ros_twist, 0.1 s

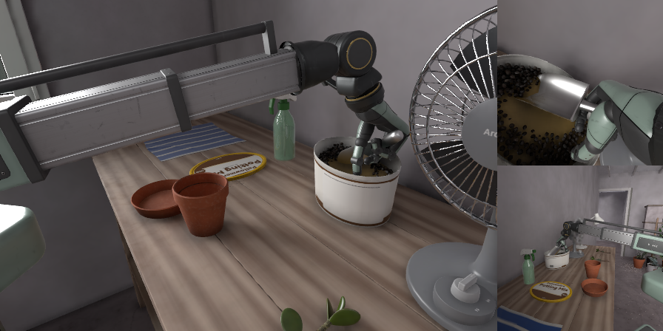R 723 439 110, -12 -12 -98, 88 46 -16, 15, tips 4 6 124, 18 33 106, 6 39 64, -6 23 60. Camera 644 -182 390, -25 88 -41, 97 24 -6

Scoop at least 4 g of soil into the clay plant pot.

twist: {linear: {x: -0.005, y: -0.013, z: 0.007}, angular: {x: 0.28, y: 0.10, z: -0.03}}
gripper: {position: 0.017}
thumb: {thumb_x: 0.000, thumb_y: 0.000, thumb_z: 0.000}
index: {index_x: 0.000, index_y: 0.000, index_z: 0.000}
middle: {middle_x: -0.007, middle_y: 0.010, middle_z: 0.003}
ring: {ring_x: 0.000, ring_y: 0.000, ring_z: 0.000}
